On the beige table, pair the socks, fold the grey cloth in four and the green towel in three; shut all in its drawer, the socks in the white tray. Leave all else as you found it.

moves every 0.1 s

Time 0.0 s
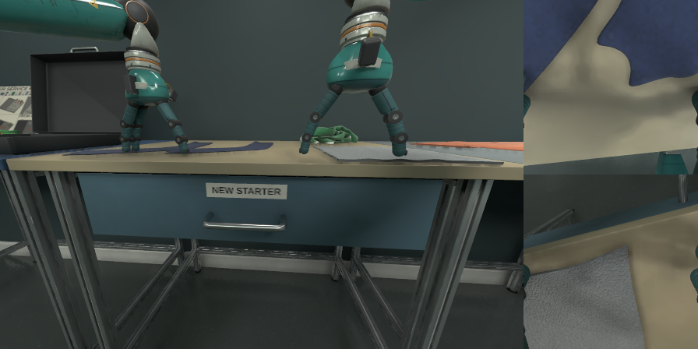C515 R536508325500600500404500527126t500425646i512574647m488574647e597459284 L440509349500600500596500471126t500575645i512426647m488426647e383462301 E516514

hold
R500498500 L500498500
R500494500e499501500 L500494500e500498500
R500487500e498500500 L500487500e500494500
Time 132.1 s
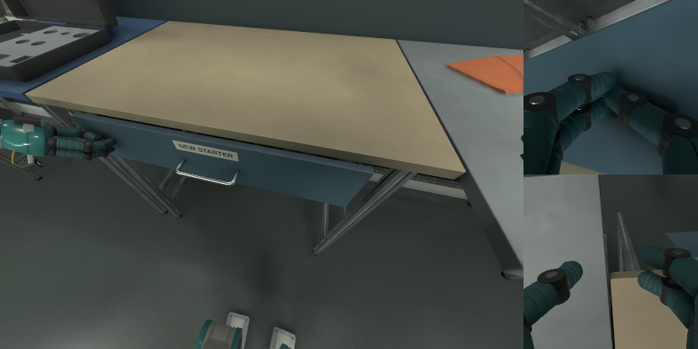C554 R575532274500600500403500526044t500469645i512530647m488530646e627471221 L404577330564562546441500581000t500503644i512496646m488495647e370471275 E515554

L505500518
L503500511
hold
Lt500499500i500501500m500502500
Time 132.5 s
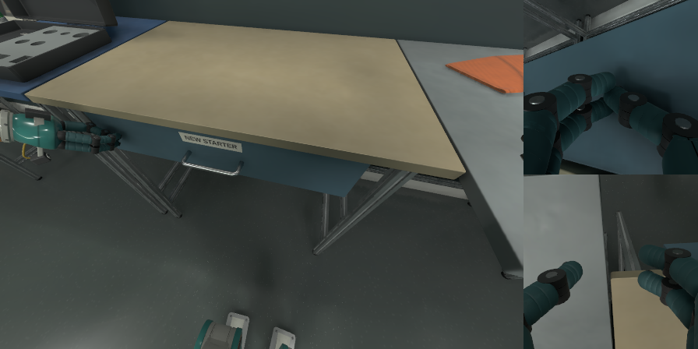C554 R575532274500600500403500526044t500469645i512530647m488530646e627471221 L405577334564562546441500581000t500503644i512496646m488495646e371472277 E515554

L500500499
hold
Lt500499499
Lt500500499m500501499
L496498492
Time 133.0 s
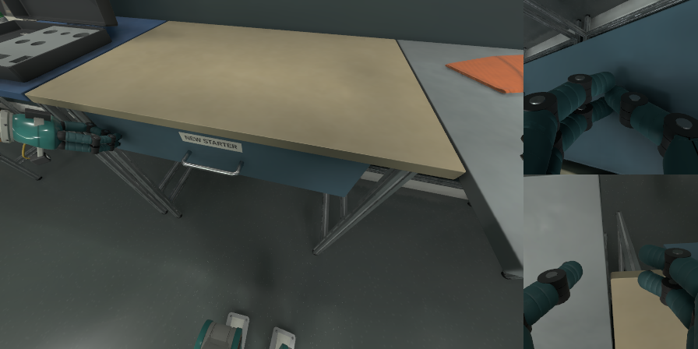C554 R575532274500600500403500526044t500469645i512530647m488530646e627471221 L405577334564562546441500581000t500504645i512495646m488496647e371472276 E515554

L491495482t500498500i500502499m500502499
L487490473t500497499i500502499
L485486469t500498499
L482478471t500503500i500497500m500498500
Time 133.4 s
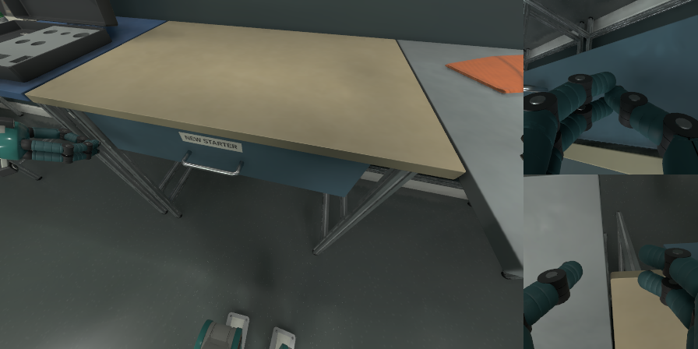C554 R575532274500600500403500526044t500469645i512530647m488530646e627471221 L398572322563562547441500581000t500504645i512496646m488496646e366467270 E515554

L479468475t500515502i500487501m500487501
L477461478t500520501i500478500m500478500
L477459481t500521500m500482500
L481464485t500515500i500485500m500485500
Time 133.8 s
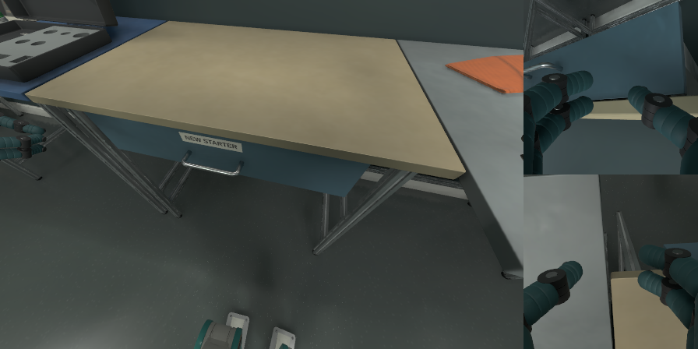C554 R575532274500600500403500526044t500469645i512530647m488530646e627471221 L388555313563562547441500581032t500525646i512476646m488477647e361451260 E515554

L486473489
L492485494t500504500m500495500
L497494498
hold
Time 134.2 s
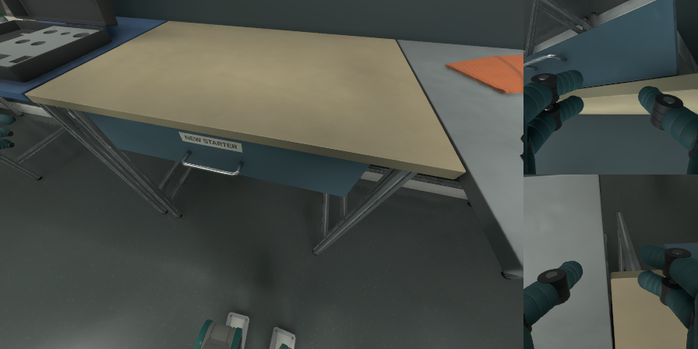C554 R575532274500600500403500526044t500469645i512530647m488530646e627471221 L385550311563562546441500581044t500531646i512470647m488470647e360445255 E515554

hold
hold
hold
hold
